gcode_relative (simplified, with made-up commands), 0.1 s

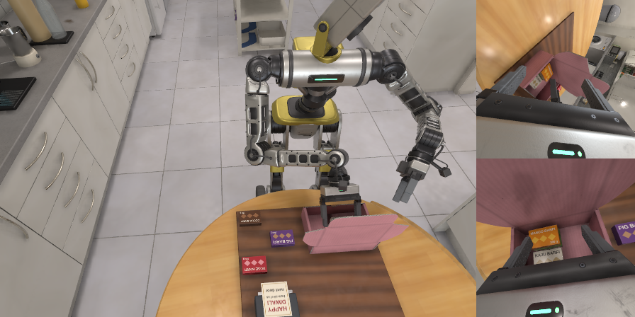R 491 39 859, 75 6 -66, 8 -100 0, 96. L 441 220 921, 69 -44 -57, 48 -30 82, 110. Base. Camera 901 -267 1702, -63 -3 -78, -1 100 -3

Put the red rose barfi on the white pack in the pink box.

T1 G91 G1 X1.7 Y-22.6 Z-0.6 A0.1 B0.8 C0.0 S96.2
